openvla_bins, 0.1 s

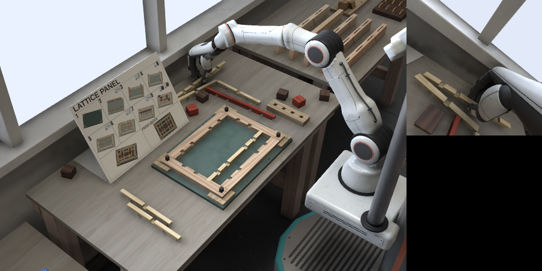R -11 -243 2214, 0 74 67, -75 -44 49, 9, tips 21 51 176, 33 80 178, 8 81 178, -14 58 82, -31 58 74. Base. Camera 1318, 0 -74 -67

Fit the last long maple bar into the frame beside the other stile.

130 121 118 128 128 128 0 128 128 128 128 128 128 128 128 128 128 128 128 128 128 128 128 128 128
